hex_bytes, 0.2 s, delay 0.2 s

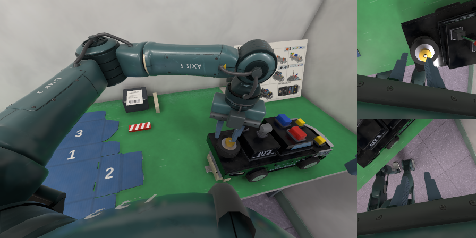R 328 238 110, 0 100 1, 97 0 -24, 31. L 134 321 251, 0 100 0, 96 0 -28, 35. Base. Head 16 46. Camera 513, 0 72 70, 100 0 0

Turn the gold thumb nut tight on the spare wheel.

800800800800800800B8D7715877B7800800800ADE800800800800800
